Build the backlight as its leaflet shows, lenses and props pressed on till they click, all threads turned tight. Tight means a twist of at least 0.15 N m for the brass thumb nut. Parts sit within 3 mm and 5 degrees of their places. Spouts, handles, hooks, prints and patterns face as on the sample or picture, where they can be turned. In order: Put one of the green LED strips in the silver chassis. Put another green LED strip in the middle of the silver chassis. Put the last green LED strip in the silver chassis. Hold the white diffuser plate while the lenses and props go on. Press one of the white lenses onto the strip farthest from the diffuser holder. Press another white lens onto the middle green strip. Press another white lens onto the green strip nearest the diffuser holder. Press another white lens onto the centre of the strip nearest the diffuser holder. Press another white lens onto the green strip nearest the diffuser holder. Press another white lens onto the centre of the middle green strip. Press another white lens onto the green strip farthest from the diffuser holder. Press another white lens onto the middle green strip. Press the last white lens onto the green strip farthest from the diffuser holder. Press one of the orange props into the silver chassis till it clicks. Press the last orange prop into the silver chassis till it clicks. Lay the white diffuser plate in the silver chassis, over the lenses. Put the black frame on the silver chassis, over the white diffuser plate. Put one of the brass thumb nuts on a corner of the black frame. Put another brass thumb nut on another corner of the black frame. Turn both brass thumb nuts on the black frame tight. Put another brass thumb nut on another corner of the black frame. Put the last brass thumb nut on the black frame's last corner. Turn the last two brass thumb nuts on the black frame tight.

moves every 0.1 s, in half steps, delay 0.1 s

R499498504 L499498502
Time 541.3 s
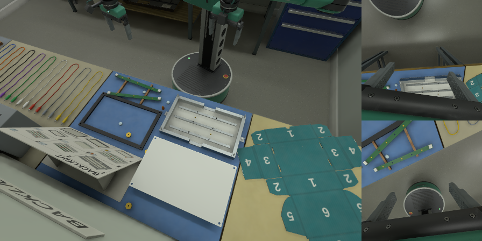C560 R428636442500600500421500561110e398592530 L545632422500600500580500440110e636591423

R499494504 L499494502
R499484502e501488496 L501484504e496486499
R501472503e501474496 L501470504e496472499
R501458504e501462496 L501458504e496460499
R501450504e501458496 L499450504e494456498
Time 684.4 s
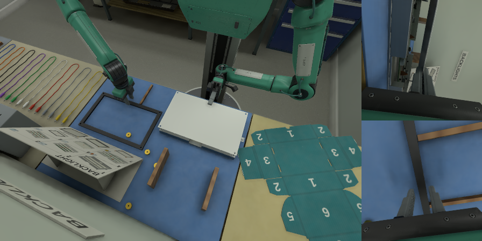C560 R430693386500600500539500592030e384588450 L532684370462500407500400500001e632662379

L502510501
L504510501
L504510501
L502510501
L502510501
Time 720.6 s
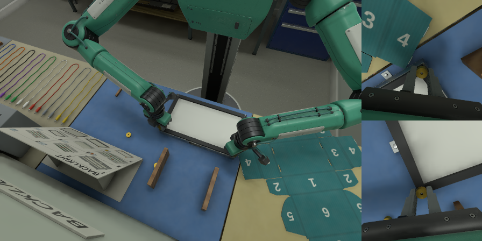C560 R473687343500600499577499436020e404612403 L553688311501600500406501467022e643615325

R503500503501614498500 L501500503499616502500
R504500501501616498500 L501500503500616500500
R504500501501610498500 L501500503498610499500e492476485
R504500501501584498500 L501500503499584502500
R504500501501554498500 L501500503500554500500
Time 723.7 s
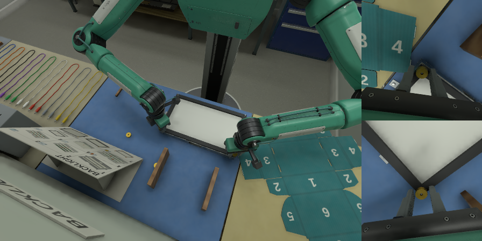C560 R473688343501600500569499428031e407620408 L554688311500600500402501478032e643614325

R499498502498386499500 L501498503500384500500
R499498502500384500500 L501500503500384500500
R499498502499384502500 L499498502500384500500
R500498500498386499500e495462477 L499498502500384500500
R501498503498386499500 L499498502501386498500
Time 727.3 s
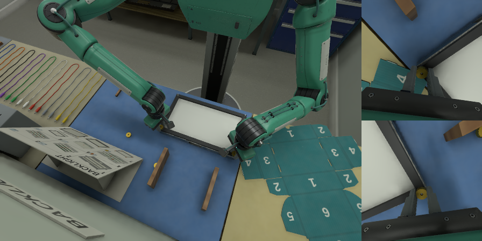C560 R473688343501600500434500424020e407584387 L554688311500600501469500595022e629655359

R501498503500614500500e494522513 L499498502498614499500e536454449
R501498503500616500500 L499498502498614499500
R501498503500616500500 L501498503500616500500
R501498503500616500500 L501498503499616502500
R501498503501614498500 L499498502499616502500
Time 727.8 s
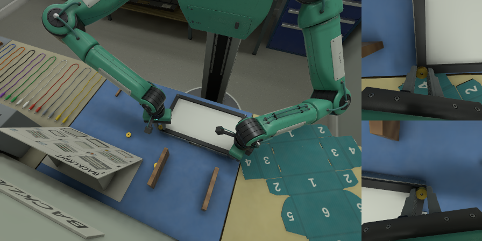C560 R473688343501600499401501517020e405590391 L554688311501600500566499575022e637645348

R501498503501614498500 L499498502498614499500
R501498503501616498500e498526514 L499498502498614499500e513458462
R501496503501616498500 L501498503497616501500
R503496503501616498500 L501498503500616500500
R503496503501616498500 L501498503500616500500
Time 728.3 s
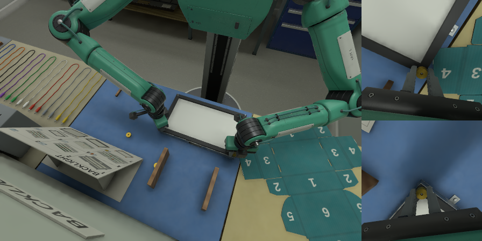C560 R473688343500600499465501594020e404597395 L554688310501600500598499481022e641634339

R503496503501616498500 L501498503500616500500
R503496503501614498500e499526516 L501498503500614500500
R503496503501614498500 L501498503497614501500
R503496503501616498500 L501498503497616501500
R503496503501616498500 L501498503500616500500
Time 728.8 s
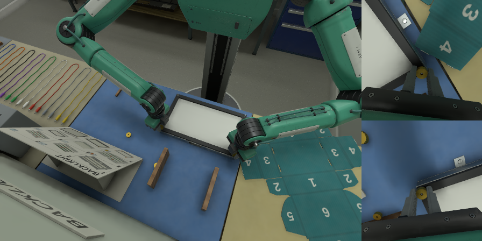C560 R473688343500600499564500577020e404605400 L554688310500600500533500406022e643626333

R503496503501616498500 L501498503498616499500
R503496503501616498500e504526514 L501498503498616499500
R503496503501614498500 L501498503498616499500
R503496503501614498500 L501498503498614499500
R503496503501616498500 L501496503500614500500
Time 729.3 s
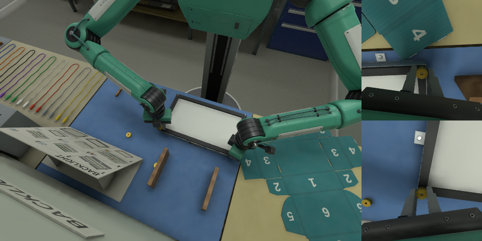C560 R473688343500600499599500483020e405613404 L554688310501600500434501425022e643619328

R503496503501616498500 L501496503500616500500e494470479
R503496503501616498500 L501496503497616501500
R504496501501614498500 L501496503497616501500
R504496501501614498500e512530515 L501496503500616500500
R504496501501616498500 L501496503500616500500
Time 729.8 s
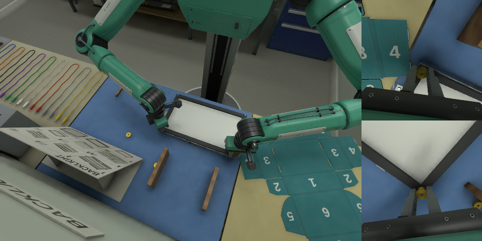C560 R473688343500600499535499406020e408623409 L553688310501600500402501519021e642612324

R504496501501616498500 L501496503500614500500
R504496501501616498500 L501496503500614500500
R504496501501608498500 L501496503499608502500
R504496501499568497500 L501496503499570502500
R504496501499526497500 L501496503500528500500
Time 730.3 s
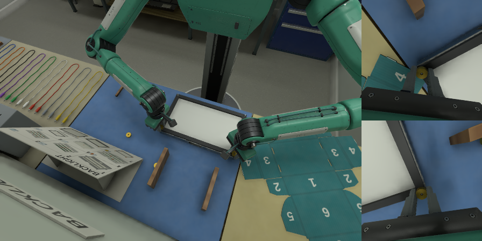C560 R473688343500600500440500420020e412632414 L553688310500600500462500593021e641606320

hold
hold
R503496503500498500511 L501496503500498500510
hold
hold
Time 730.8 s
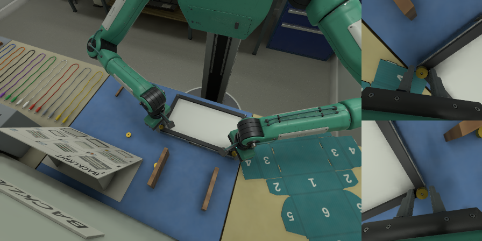C560 R473688344500600499436500423031e413633415 L554688311500600500467500594031e641606320

R500498500
R500498500500492500500 L499498502500492500500
R500498500500454500500 L499498502500454500500
R499500502498412499500 L499498502500412500500
R499498502498390499500 L499498502500388500500e499518508
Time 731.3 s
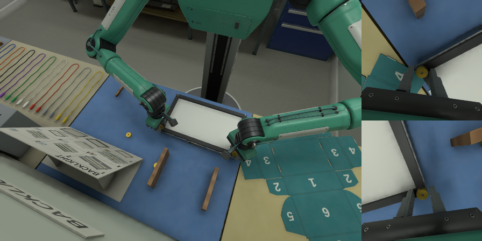C560 R474688343501600499455500411031e412632414 L554688311500600500447500585031e642606321

R501498504500386500500 L499498502500384500500
R499498502500384500500 L499498502501384498500
R499498502498384499500e485460476 L499498502501386498500
R499498502498384499500 L499498502500386500500
R499498502497384501500 L501500503500384500500
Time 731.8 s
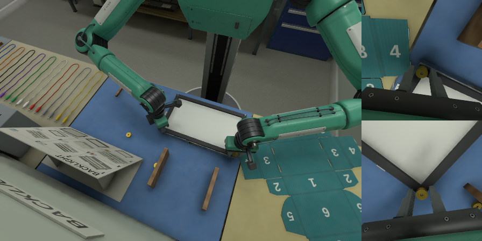C560 R474688343501600499554499416031e407622409 L554688311501600501400501497031e642612324

R499498502499386502500 L501498503500384500500
R499498502500386500500 L499498502500384500500
R499498502500384500500 L499498502500384500500
R499498502498384499500e494464479 L499498502501384498500e496522511
R501498503498384499500 L499498502501386498500
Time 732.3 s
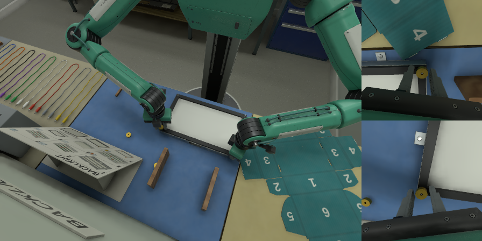C560 R473688343501600499600499505031e405614404 L554688311500600500453500412031e643619328

R501498503500386500500 L500498500500386500500
R499498502500386500500 L501500503500384500500
R500498500498384499500 L501498503500384500500
R499498502498384499500e498466480 L499498502500384500500
R501498503500384500500 L499498502500384500500
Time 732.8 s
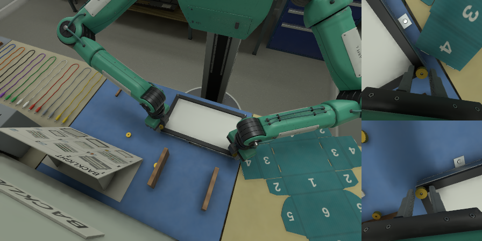C560 R474688343501600499545500589031e404606400 L554688311501600500553500415031e643626333

R499498502499384502500 L499498502500384500500e491528520
R499498502497384501500 L499498502500386500500
R501498503498386499500 L500498500500386500500
R501498503500386500500 L501500503502384501500
R499498502500384500500 L501500503502384501500
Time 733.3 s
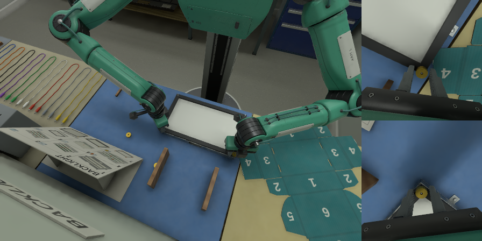C560 R474688344501600499446502584031e404597395 L554688311501600500600499503031e641634339

R499498502500384500500 L499500502500384500500e482536528
R499498502499384502500 L499498502501386498500
R499498502499386502500e509470478 L499498502500386500500
R499498502500386500500 L499498502500384500500
R500498500500384500500 L499498502500384500500
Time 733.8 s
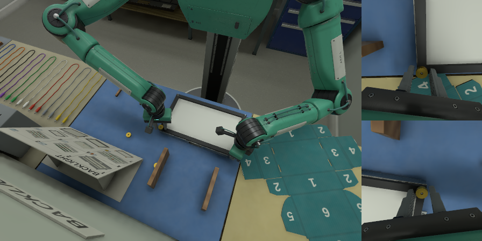C560 R473688343501600499400501495031e405590391 L554688311500600500547500588031e637644348

R501498503498384499500 L500498500501386498500
R501498503498392499500 L502498501501394498500e465538537
R499498502500432500500 L501498503498432499500
R500498500500474500500 L499498502498472499500
hold
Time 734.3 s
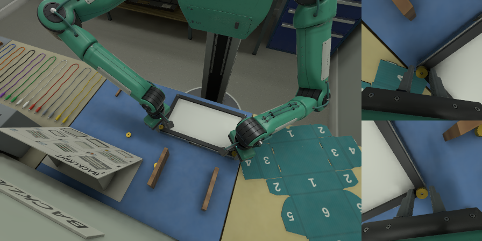C560 R473687343501600499436500423031e406584387 L554688311500600500467500594031e630654358

R501500503499500502469 L500498500500500500468
L501498503500502500500
R501498504
hold
hold
hold
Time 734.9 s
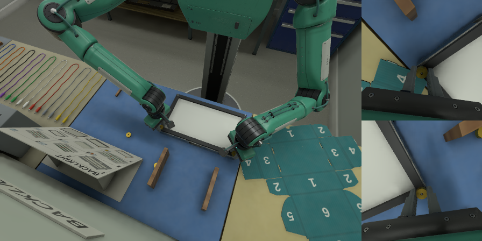C560 R473688343501600499437500423020e407584387 L553688311500600501467500594022e630655358

R501498504500546500500e499506502 L501498503498546499500
R501498504501594498500 L501498503498592499500
R501498503501614498500 L501498503500614500500
R501498503501616498500 L501498503500616500500e529452451
R501498503501616498500 L501498503498616499500
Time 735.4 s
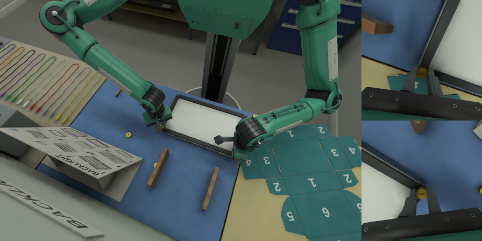C560 R473688343500600499403500474020e406587389 L554688311500600500528499596022e634649352

R501498503501616498500 L501498503498616499500
R501498503501616498500 L501498503500616500500
R503498503501616498500e498528514 L501498503500616500500
R503498503501616498500 L501498503500616500500
R503498503501614496500 L501498503499614502500
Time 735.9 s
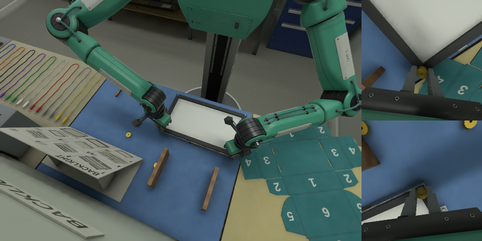C560 R473688343500600499430501571020e404595393 L554688311501600500597499523021e640638342

R503498503501614496500 L499498502497614501500
R503498503501614498500e499526515 L499498502497616501500
R503498503501616498500 L499498502500616500500
R503498503501616498500 L501498503500614500500
R503498503501614498500 L501498503500614500500
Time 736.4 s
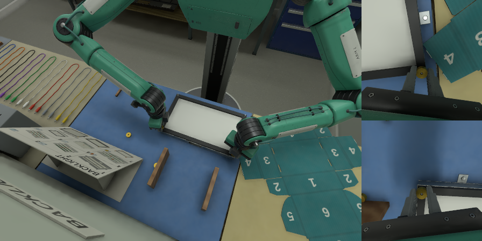C560 R473688343500600499526501597020e404602398 L554688310501600500569500428021e642629335

R503498503501614498500 L501498503498614499500e500468475
R503498503501614498500 L501498503498616499500
R503498503501616498500e504526512 L501498503500616500500
R504498501501616498500 L501498503500614500500
R504496501501614498500 L501498503500614500500
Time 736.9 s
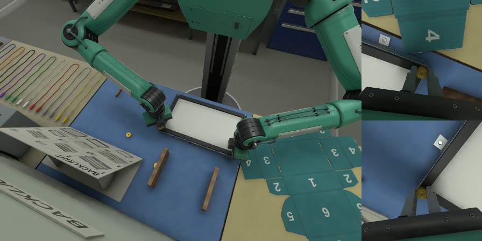C560 R473688343500600499597500526020e404610402 L554688310501600500473500404021e643621329

R504496501501614498500 L501498503499616502500
R504496501501614498500 L501498504499616502500
R504496501501616498500 L501498504498614499500
R504496501501616498500 L501498504498614499500
R504496501501614498500e511532516 L501498504500616500500
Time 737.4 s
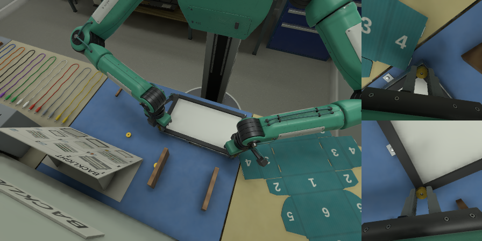C560 R473688343500600499571499430020e406619407 L554688310501600500403501475021e643614325

R504496501501608498500 L501498504500610500500
R504496501501580498500 L501498503500580500500
R504496501499550497500 L501498503500550500500
R503496503499534497500 L501498503500534500500e496488492
R503496503500530500500 L501498503500530500500
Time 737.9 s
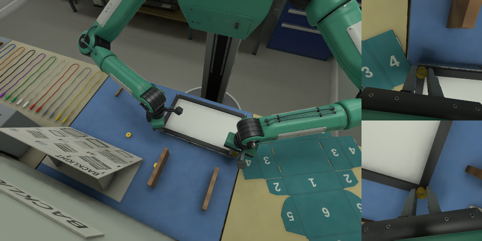C560 R473688343501600499506499400020e409626411 L553688310501600500411501546021e642610322

R503496503500528500500 L501498503500528500500
R503496503500528500500 L501498503500528500500
R503496503501528498500 L501498503500528500500
R503496503501528498500 L501498503500528500500
R503496503500522500500 L501498503500522500500
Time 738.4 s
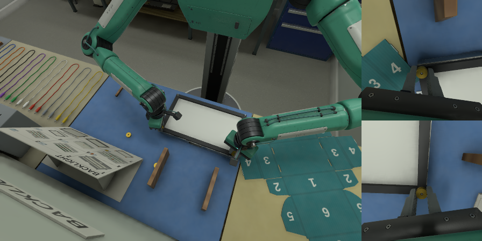C560 R473688343501600499480499402020e410628412 L553688310501600500427501568021e641608321

R503496503500514500500 L501498503500514500500
R501498503500500500500 L501498503500500500500
hold
hold
hold
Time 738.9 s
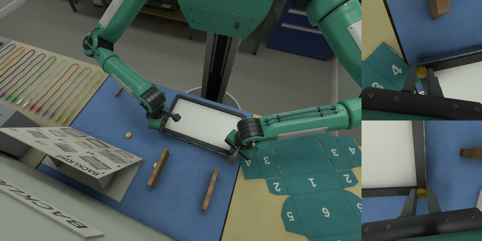C560 R473688343501600499473499404020e411629413 L554688311501600500431501572021e641607321

hold
L499498502500502500500
L499498502500512500500
L499498502500522500500
L499498502500526500500
L499498502500528500500
L499498502500530500500
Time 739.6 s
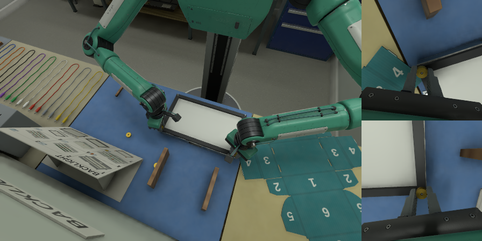C560 R473688343501600499474499404020e411629413 L554688311501600500441500581020e641607321

L499498502500530500500
L499498502500528500500
L499498502500526500500
L499498502499518502500
hold
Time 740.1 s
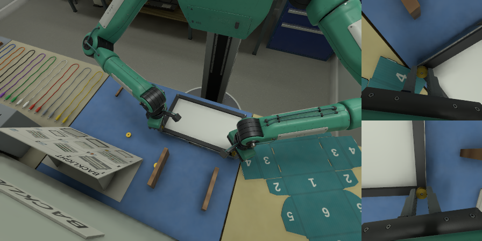C560 R473688343500600499474499403020e411629413 L554688310501600500463500593020e641605320

R499498502500500500500 L499498502500496500500
hold
hold
hold
hold
R499498502500508500500 L499498502500508500500
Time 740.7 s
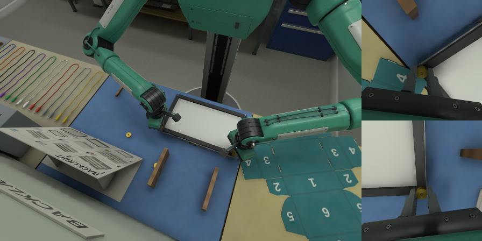C560 R473688343501600499474499403020e411629413 L554688310501600500464500593020e641605320

R499498502500516500500 L499498502500516500500
R499498502500514500500
R499498502500508500500 L501498503500506500500
hold
hold
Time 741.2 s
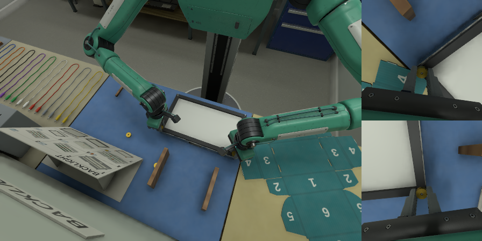C560 R473688343501600499467500406020e411630413 L554688310501600500470500595020e641605320

R499498502500502500515 L501498503500502500515
hold
L499498502
hold
hold
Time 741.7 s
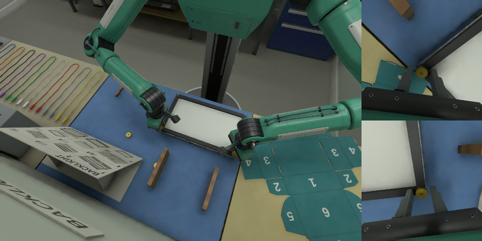C560 R473688343500600499466500406035e411630413 L554688311501600500471500596035e641605320

hold
R502476501 L504478501500494500500
R499454496 L508460503500484500500
R495460469 L520462502500464500500
R493486439500502500500 L532478504500444500500
R491510405500504500500 L539484504500432500500
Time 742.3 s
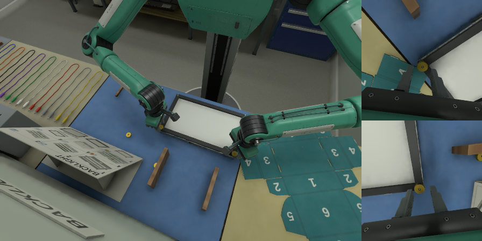C560 R473682341501600499466500406035e411628411 L555682311501600500459500591035e644603320

R489524381500504500500 L541484503500426500500
R487530374500504500500 L541484503500422500500
R486530377497504501500 L542484506501422498500
R490532404497504501500 L542484506501422498500
R493532437 L542482506500422500500
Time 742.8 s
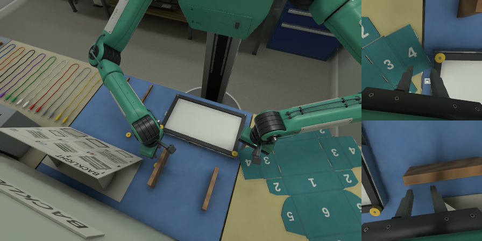C560 R470687311501600500463500407035e424627393 L566678311501600501411500546035e654601327

R495522471 L542484506500422500500
R496508492 L540482505498422499500e533482521
R497500501 L540484507500422500500
L540482505500422500500
L541484503500422500500
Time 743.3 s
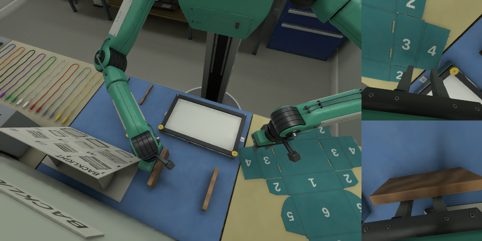C560 R469692302500600500462500408035e430627387 L577674312500600500403500477035e664597333

L541484503501422498500
L540482505501422498500
L540482505500422500500
L542484506500422500500
L542484506500422500500
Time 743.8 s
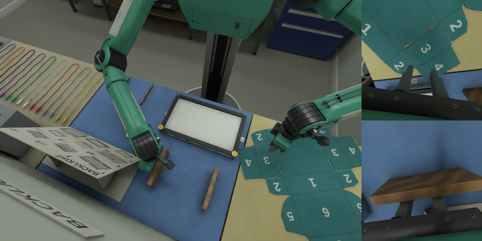C560 R469692302500600499462500408035e430627387 L588670312501600500442500419035e673592341

L540482505500422500500
L539484504500426500500
L530488504500440500500
L523492506501456498500
L512494502501476498500
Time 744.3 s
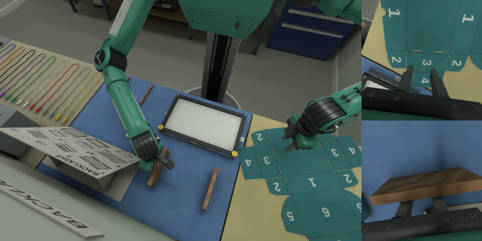C560 R469692302500600499462500408035e430627387 L599667313500600500504500400035e680586349

L504496501500490500500
hold
hold
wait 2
L497498503
hold
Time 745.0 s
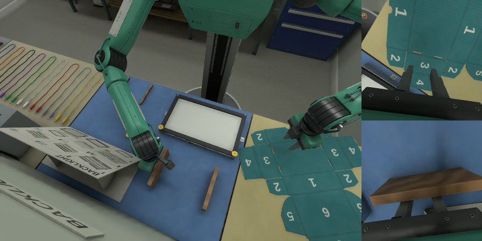C560 R469692302500600499462500408035e430627387 L601666313501600500516500401035e681585350

hold
hold
R497510503500502500500
R494520504
R494526504
R497522503
